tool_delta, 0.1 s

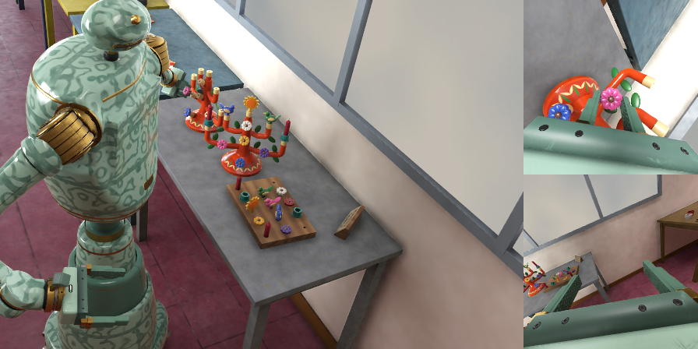R -161 969 778, 94 21 27, 25 12 -96, 110. L -146 1187 2056, 48 65 59, 30 -75 59, 36. Base. Camera 2112, 9 61 79, 99 -15 0

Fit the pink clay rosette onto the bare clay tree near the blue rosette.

R500500500 L502502507500500500496 B500500500
